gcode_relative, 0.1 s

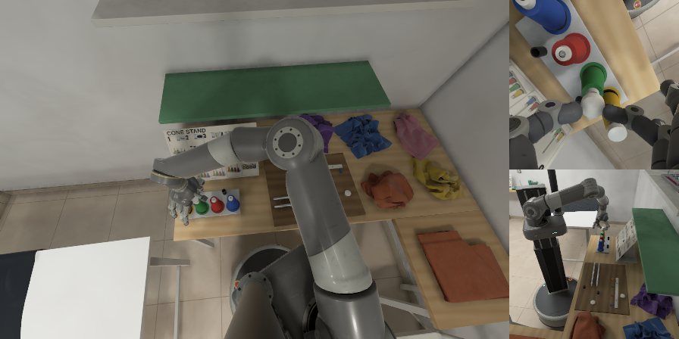R -121 560 165, 0 0 -100, -87 -50 0, 24, tips 0 -26 158, 30 95 176, 0 21 160, -30 95 176. Base. Head 59 64. Camera -28 210 977, 23 37 -90, 86 -52 0

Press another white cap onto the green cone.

G91 G1 X-0.1 Y-0.5 Z-4.7 A0.3 B0.1 C0.0 S8.9
